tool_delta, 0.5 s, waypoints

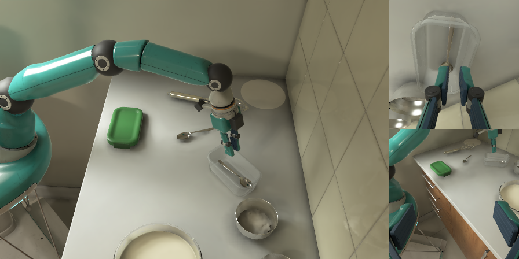R -398 647 404, 54 31 78, 82 0 -57, 96. L 160 855 759, 26 95 -14, 68 -8 72, 14. Camera 956, 5 72 69, 100 -6 0

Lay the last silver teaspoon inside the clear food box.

R500500500500500500500 L577515490480495435507
